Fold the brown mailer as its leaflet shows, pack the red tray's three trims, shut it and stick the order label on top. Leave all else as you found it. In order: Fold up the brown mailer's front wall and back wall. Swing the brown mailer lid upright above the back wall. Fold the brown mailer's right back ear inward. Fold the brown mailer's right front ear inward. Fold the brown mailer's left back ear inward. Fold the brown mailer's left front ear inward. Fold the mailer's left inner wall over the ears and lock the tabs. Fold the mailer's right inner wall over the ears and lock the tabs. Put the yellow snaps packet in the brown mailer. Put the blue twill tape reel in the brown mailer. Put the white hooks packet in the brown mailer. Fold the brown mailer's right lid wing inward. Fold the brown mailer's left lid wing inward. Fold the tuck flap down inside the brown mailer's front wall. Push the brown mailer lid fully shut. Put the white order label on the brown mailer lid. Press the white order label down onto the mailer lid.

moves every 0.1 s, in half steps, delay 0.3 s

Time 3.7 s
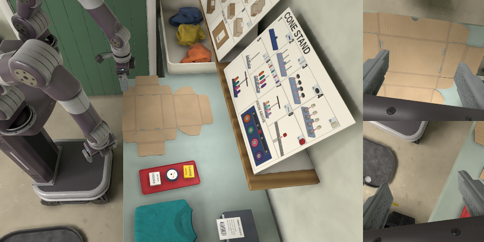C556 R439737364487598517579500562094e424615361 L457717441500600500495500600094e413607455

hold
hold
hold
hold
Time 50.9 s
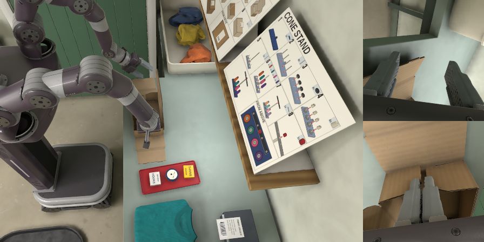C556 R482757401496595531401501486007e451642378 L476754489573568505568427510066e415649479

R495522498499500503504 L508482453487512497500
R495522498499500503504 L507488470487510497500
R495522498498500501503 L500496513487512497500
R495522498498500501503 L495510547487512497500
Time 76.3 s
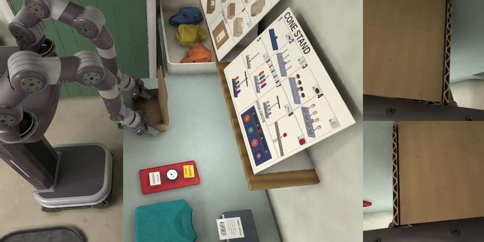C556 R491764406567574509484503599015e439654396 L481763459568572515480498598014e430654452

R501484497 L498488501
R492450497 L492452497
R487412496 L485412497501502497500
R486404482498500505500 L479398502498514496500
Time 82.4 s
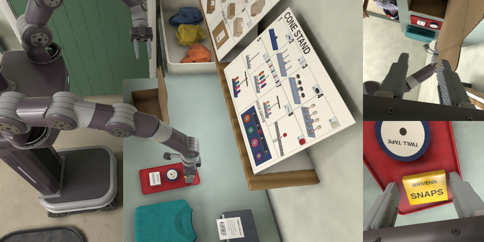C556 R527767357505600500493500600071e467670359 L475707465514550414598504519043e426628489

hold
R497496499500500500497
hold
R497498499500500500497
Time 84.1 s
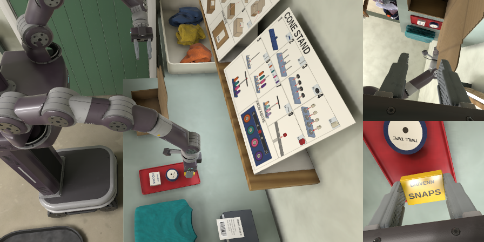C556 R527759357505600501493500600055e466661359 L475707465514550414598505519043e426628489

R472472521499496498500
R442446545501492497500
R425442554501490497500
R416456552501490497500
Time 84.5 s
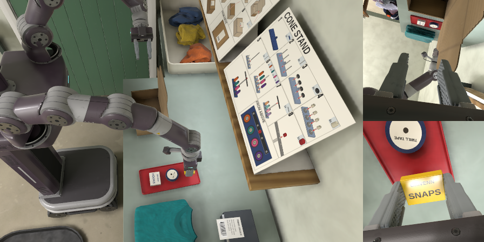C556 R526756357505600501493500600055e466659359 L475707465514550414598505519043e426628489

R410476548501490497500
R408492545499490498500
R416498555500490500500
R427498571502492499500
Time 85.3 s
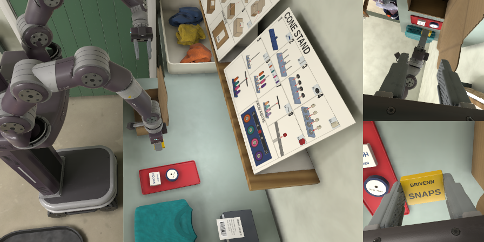C556 R492745382510599502479501598055e451629373 L475707465514550414598505519043e426628489

R480496602
R480496605
R479496603
R479498603
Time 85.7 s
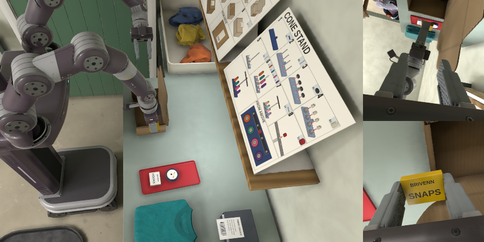C556 R487745405510599501479501598055e446629386 L475707465514550414598505519043e426628489

R480498602
R482504597
R489530580
R495560556
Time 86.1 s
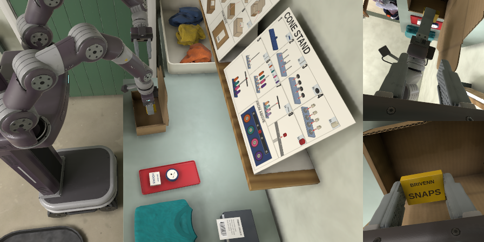C556 R482745427510600501479501598055e442632399 L475707465514550414598504519043e426628489

R502578530
R505582511
R504564500
R504544498501500497511
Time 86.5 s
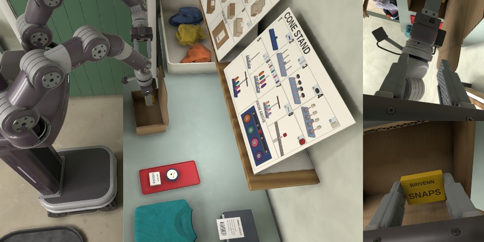C556 R481754443510600501479501598055e440642410 L475707465514550414598504519043e426628489

R501522497
R497506499502500499500
hold
R498490496
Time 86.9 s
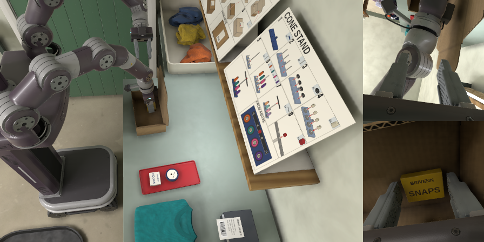C556 R482767443510599501479501598066e443655413 L475707465514550414598504519043e426628489

R491454496
R486414494
R486398485
R488406468498500501503
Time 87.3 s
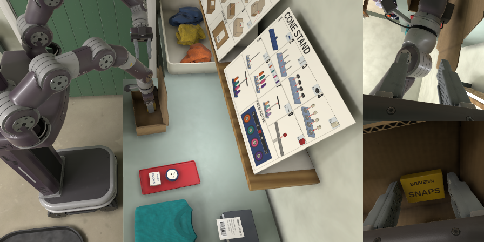C556 R481765443510599502479500598066e443655413 L475707465514550414598505519043e426628489

R500442435
R511480407499500503500
R515496393
R516500391499500503505
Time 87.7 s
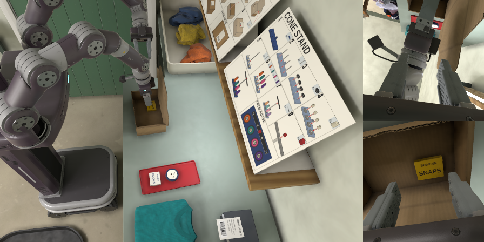C556 R479745438511599502479500598069e439637408 L475707465514550414598504519043e426628489

R517500392
R515500393498500501503
R515500393
R516500391
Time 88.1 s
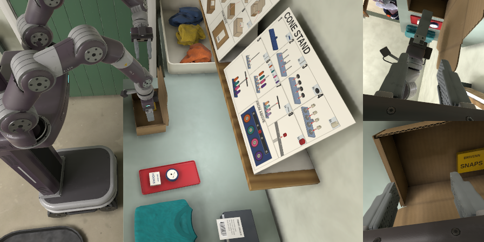C556 R484745416509600503479499598074e443631396 L475707465514550414598505519043e426628489

R517500392498500501500
R519502392498500501503
R527508394
R535512397498500501500
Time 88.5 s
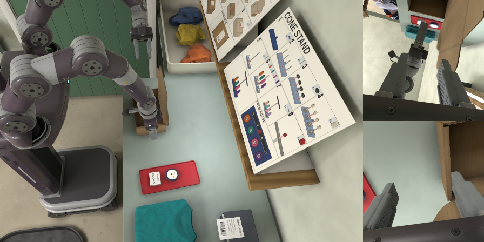C556 R487745396509600502479499598077e447628382 L475707465514550414598504519043e426628489

R542516402497500504500
R549520403
R550520405
R546518414498500501500
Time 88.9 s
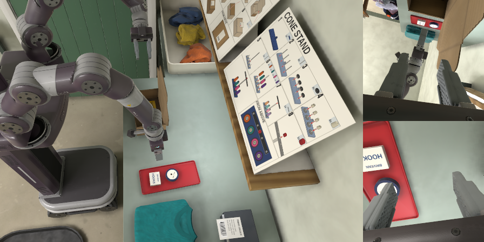C556 R495747370507600502479499598080e452630368 L475707465514550414598504519043e426628489

R528510445
R508502480
hold
hold
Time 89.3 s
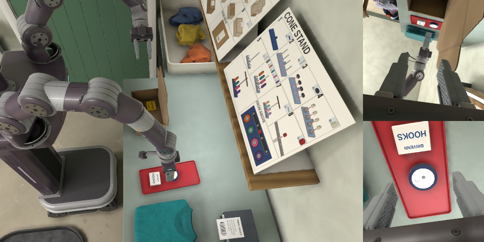C556 R506752352505600502479499598080e458639356 L475707465514550414598504519043e426628489

hold
hold
R505526504500500500497
R512554510
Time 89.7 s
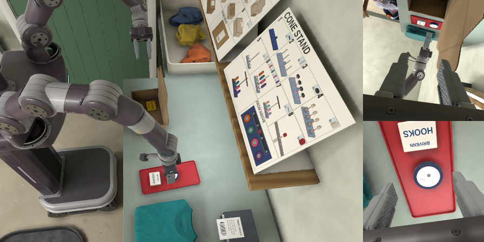C556 R506752351505600501479500598080e458641355 L475707465514550414598504519043e426628489

R511556508
R507544505500500500497
R502534504
R498526501499500498497
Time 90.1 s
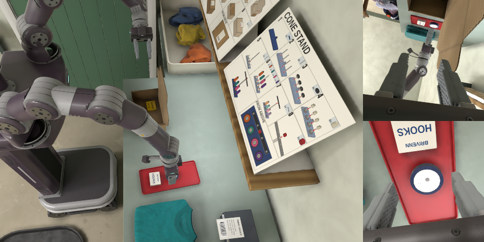C556 R507758352505600501479500598077e461646355 L475707465514550414598504519043e426628489

R499514498
R499504498501500497497
R500498500
R498498501500500500497
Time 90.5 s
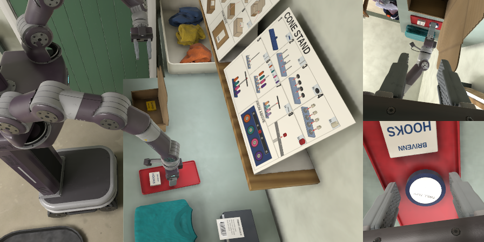C556 R508766353504600501479500598071e463654356 L475707465514550414598504519043e426628489

hold
R497498499500500500497
hold
R499498498500502500497
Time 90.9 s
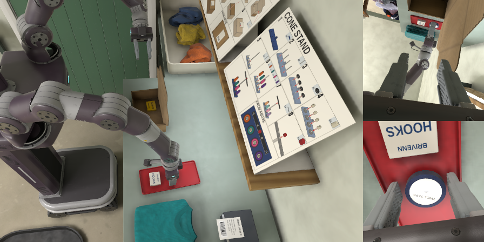C556 R508767353505600501479500598065e463654356 L475707465514550414598504519043e426628489

hold
R498498501500500500497
hold
R498498501500500500497
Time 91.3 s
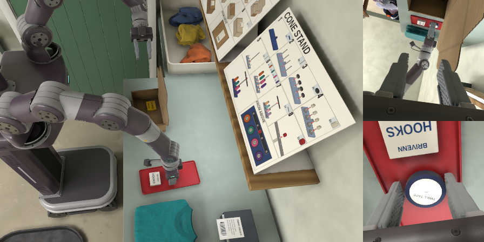C556 R508767352505600501479500598059e463654356 L475707465514550414598504519043e426628489

hold
R497490499500500500497
R496456500
R493424504
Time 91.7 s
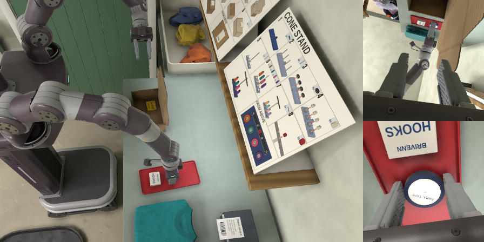C556 R508767353505600501479500598055e463655356 L475707465514550414598504519043e426628489

R493442504
R496480502
hold
hold
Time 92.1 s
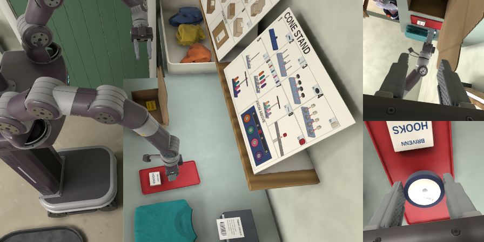C556 R508757353506600501479500598055e461647356 L475707465514550414598504519043e426628489

R476482532501500497500
R452464568
R441458582500500496500
R445460585502498495500
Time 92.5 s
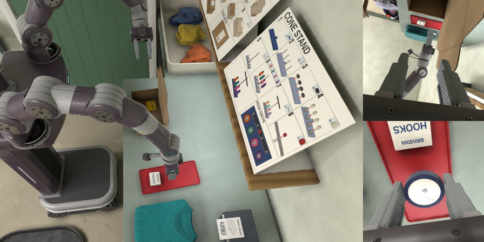C556 R507756354505600501479500598055e460645356 L475707465514550414598505519043e426628489

R453468587
R459476591502500499500
R469484597
R476492602
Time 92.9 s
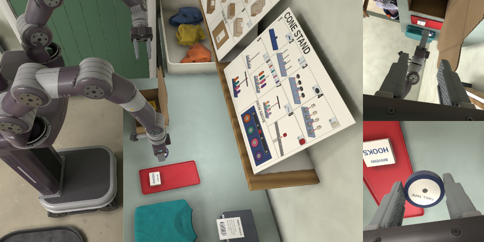C556 R495747372509600501479501598055e453633366 L475707465514550414598504519043e426628489

R479496603
R480496600
R480498602502500499500
R483504599
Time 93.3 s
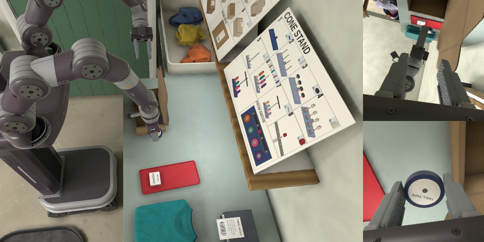C556 R489745393510600501479501598055e448629379 L475707465514550414598505519043e426628489

R489530580
R495560556
R504578529
R506580508
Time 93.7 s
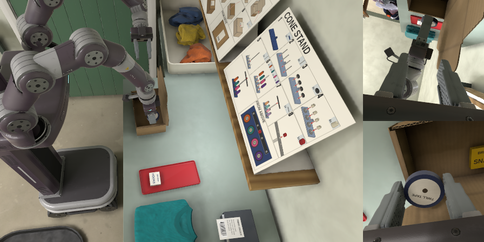C556 R485746415510599501479501598055e444631393 L475707465514550414598504519043e426628489

R504564500
R502544499502500499511
R500522500
R499498498
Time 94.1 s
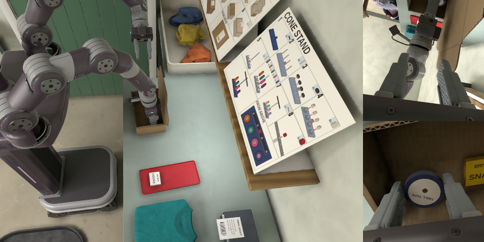C556 R486763421509600501479501598055e448645400 L475707465514550414598505519043e426628489

R492454497
R486412494
R484398481
R484408465500500500505
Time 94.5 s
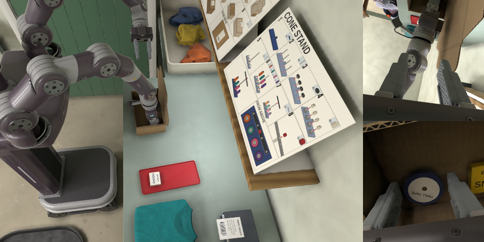C556 R486765421509600502479500598066e449650400 L475707465514550414598505519043e426628489

R493446434499500503500
R500480403499500507504
R504498390497500508500
R506502389496500506504
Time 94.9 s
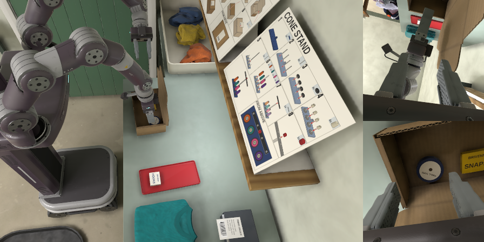C556 R484747417511599502479500598071e443632395 L475707465514550414598504519043e426628489

R503502388498500505500
R502502389498500505500
R502508389
R502514391
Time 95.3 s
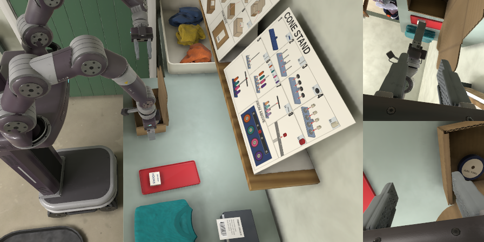C556 R485745395506600502479500598079e446628382 L475707465514550414598505519043e426628489

R502518391
R502520391499500498500
R502520391
R500520399498500496500
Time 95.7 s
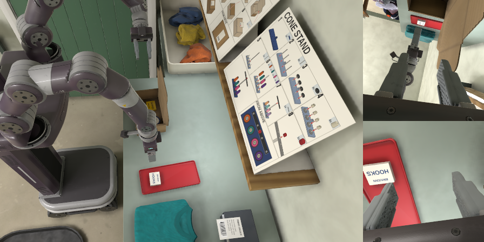C556 R487747368503600502479499598079e450629367 L475707465514550414598504519043e426628489

R499512437
R498502479
R498498496
hold
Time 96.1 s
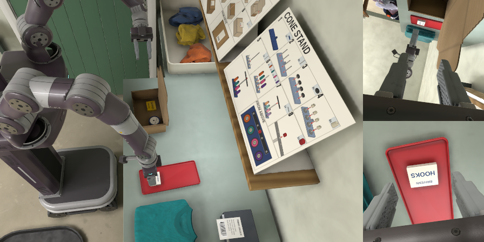C556 R488752347505600502479499598079e452633352 L475707465514550414598504519043e426628489

R500504500500500500497
R510526506500504500500
R518548513500506500497
R518550513500506500500
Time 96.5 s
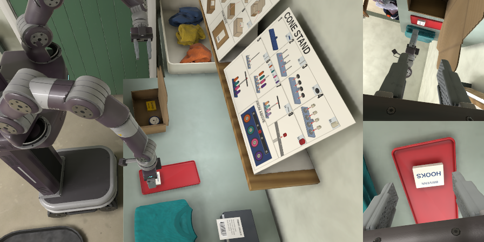C556 R488752346505600501479500598079e452633351 L475707465514550414598504519043e426628489

R512544510500504500497
R505536504
R500528500
R499516498
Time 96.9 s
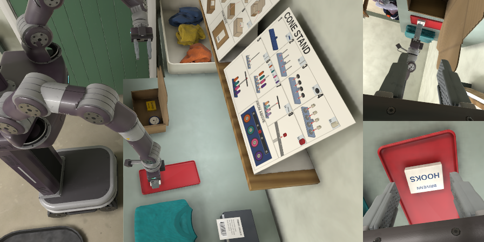C556 R492762348504600501483500598070e456641352 L475707465514550414598505519043e426628489

hold
hold
R498498501499500498497
hold
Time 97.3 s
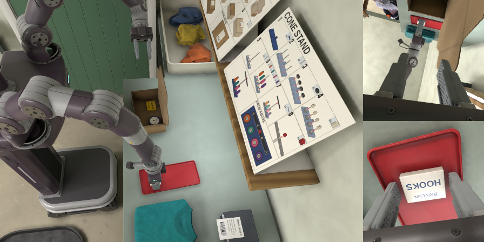C556 R492767348505600501483500599070e458647352 L475707465514550414598504519043e426628489

R497498499500500500497
hold
R500498500500500500497
hold
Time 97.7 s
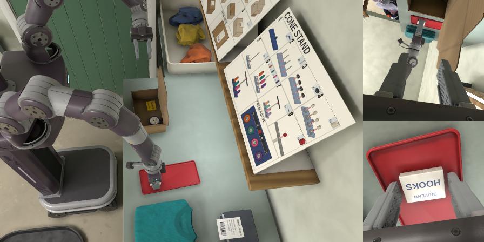C556 R492767349505600501483500599067e458647352 L475707465514550414598504519043e426628489

R497498499500500500497
R497498499
R497498499500500500497
hold
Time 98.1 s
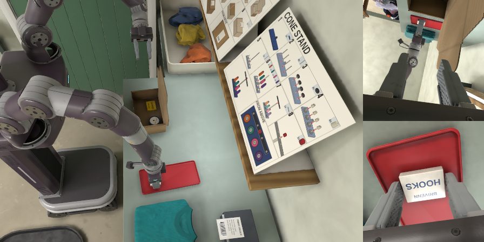C556 R492767349505600501483500599061e458647352 L475707465514550414598504519043e426628489

R498498501500500500497
hold
R498492501500500500497
R496456502
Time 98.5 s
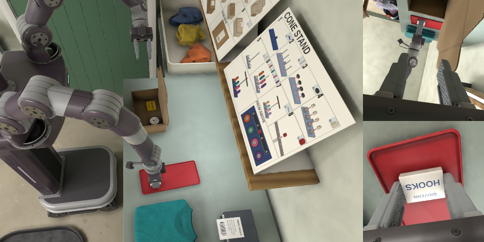C556 R492767349505600501483500599056e458647352 L475707465514550414598504519043e426628489

R493424504500500500497
R493442504
hold
hold
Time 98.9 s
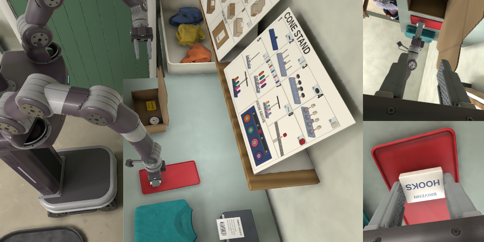C556 R492761349505600501483500599055e457644353 L475707465514550414598505519043e426628489

hold
R491480539500498500500
R482462579499496503500e493462553 Le500504500
R479458594499496503500
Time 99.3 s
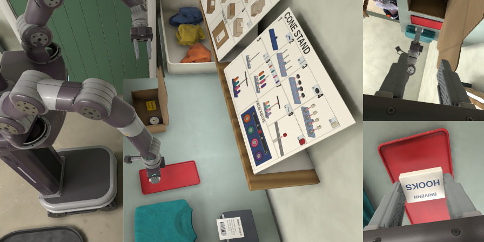C556 R491756349505600501483500599055e455638353 L475707465514550414598505519043e426628489

R479462594501496502500
R477468595502496504500
R475476596
R474484599
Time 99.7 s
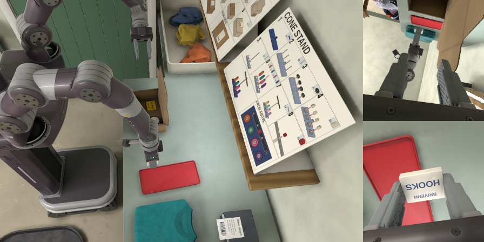C556 R488749366504600500480501598055e453631363 L475707465514550414598505519043e426628489

R472492600502498499500
R472496600
R472496600502500499500
R473496601
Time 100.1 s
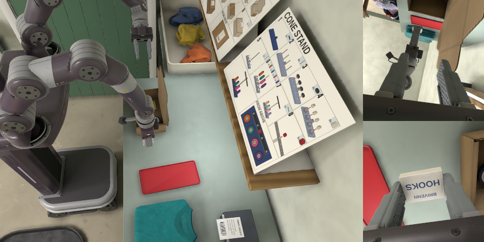C556 R482745387503600500479501598055e448627376 L475707465514550414598505519043e426629489

R472496600502500499500
R473498601503500496500
R474506594
R483532576
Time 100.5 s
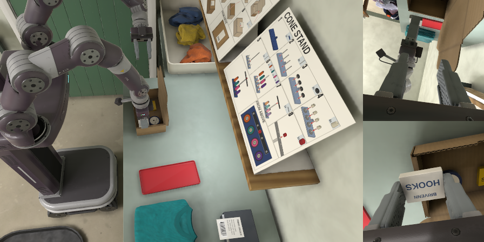C556 R476745409504600500479501598055e443627390 L475707465514550414598504519043e426629489

R493562553
R503578528
R506580508
R504564500
